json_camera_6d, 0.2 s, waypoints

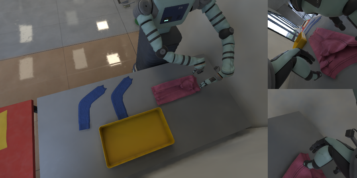R 542 -144 1084, -14 41 90, 96 -16 23, 36, tips 12 15 105, 18 63 106, 3 64 105. L 578 -24 1034, -9 53 84, 92 -29 28, 36, tips 13 -15 104, 18 -63 105, 4 -63 106. Base. Camera 998, 4 -39 -92
{"right": {"position": [0.542, -0.144, 1.084], "rotation": [-0.240, -0.897, 0.372, 0.960, -0.164, 0.225], "gripper": 0.036, "thumb": [0.012, 0.015, 0.105], "index": [0.018, 0.063, 0.106], "middle": [0.003, 0.064, 0.105]}, "left": {"position": [0.578, -0.024, 1.034], "rotation": [-0.393, -0.798, 0.458, 0.915, -0.292, 0.278], "gripper": 0.036, "thumb": [0.013, -0.015, 0.104], "index": [0.018, -0.063, 0.105], "middle": [0.004, -0.063, 0.106]}, "base": [0.000, 0.000, 0.000]}

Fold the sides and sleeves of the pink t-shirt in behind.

{"right": {"position": [0.546, -0.136, 1.113], "rotation": [-0.226, -0.899, 0.375, 0.964, -0.150, 0.219], "gripper": 0.037, "thumb": [0.012, 0.015, 0.105], "index": [0.018, 0.064, 0.106], "middle": [0.003, 0.065, 0.105]}, "left": {"position": [0.577, -0.008, 1.056], "rotation": [-0.395, -0.797, 0.457, 0.913, -0.285, 0.292], "gripper": 0.036, "thumb": [0.013, -0.015, 0.104], "index": [0.018, -0.064, 0.105], "middle": [0.004, -0.064, 0.106]}, "base": [0.000, 0.000, 0.000]}
